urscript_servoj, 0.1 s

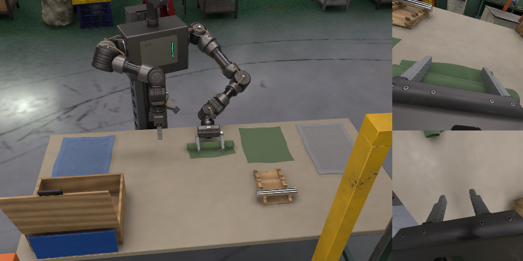R joints 114 18 -119 93 -68 12 93, 593 -188 117, 17 -6 -98, 92 -34 18, 51. L joints 60 23 -88 92 10 -50 -110, 699 35 30, 88 -31 -34, -34 -94 0, 109. Torso joints 641. Base. Camera 1904 -648 1259, -70 35 -63, 43 90 1
servoj([1.9974, 0.3225, -2.0792, 1.6300, -1.1916, 0.2054, 1.6258]) # right
rq_move(137) # right
servoj([1.0499, 0.3964, -1.5302, 1.6105, 0.1802, -0.8795, -1.9116]) # left
rq_move(3) # left
set_torso([0.641])
set_base([0.000, 0.000, 0.0000])

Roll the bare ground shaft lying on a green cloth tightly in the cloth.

servoj([1.9967, 0.3216, -2.0797, 1.6274, -1.1915, 0.2065, 1.6243]) # right
servoj([1.0551, 0.3744, -1.5185, 1.5594, 0.1427, -0.8581, -1.8998]) # left
set_base([0.000, 0.000, 0.0001])
